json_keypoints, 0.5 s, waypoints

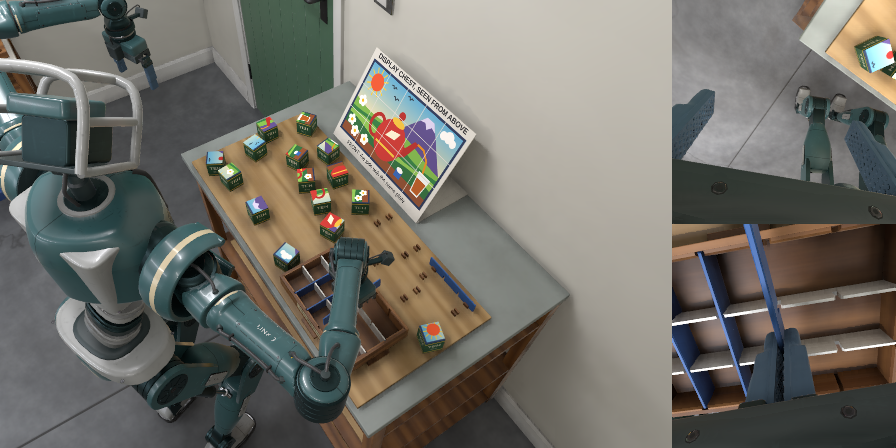R 296 -413 896, 3 -1 -100, -29 -96 0, 3. L 413 358 1104, 0 0 -100, 0 -100 0, 110. Base. Camera -204 -731 2011, 48 35 -81, 59 -81 0
{"right": {"points": [292.1, -411.7, 1015.7, 299.5, -402.3, 895.7, 292.7, -424.5, 895.8]}, "left": {"points": [413.5, 358.3, 1224.2, 413.5, 293.2, 1104.2, 413.4, 423.2, 1104.2]}, "base": [0.0, 0.0, 0.000]}

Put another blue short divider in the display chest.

{"right": {"points": [285.4, -406.4, 1011.7, 293.3, -398.6, 891.8, 286.2, -417.6, 891.8]}, "left": {"points": [413.6, 358.2, 1224.2, 413.7, 293.2, 1104.2, 413.5, 423.2, 1104.2]}, "base": [-0.1, 0.0, 0.000]}
